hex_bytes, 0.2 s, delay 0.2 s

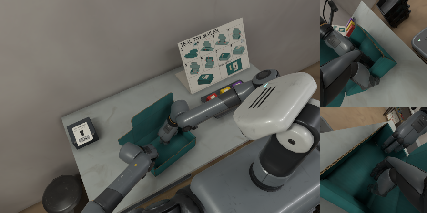R -22 1048 611, 7 94 35, -75 28 -60, 23, tips 16 27 123, 25 67 125, 6 66 125, -13 40 67. L -130 1037 484, -27 96 7, -77 -17 -61, 23, tips 17 -29 123, 26 -70 125, 6 -68 124, -13 -42 64. Base. Camera 1074, -5 79 61, 100 7 0

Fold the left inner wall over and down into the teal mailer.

800800800800800800B018008008008007EF7FE8008008008008008007FC8047FF81180B7FDEC88007DF7F57FF81280080080E8017FE7F07F8800800800
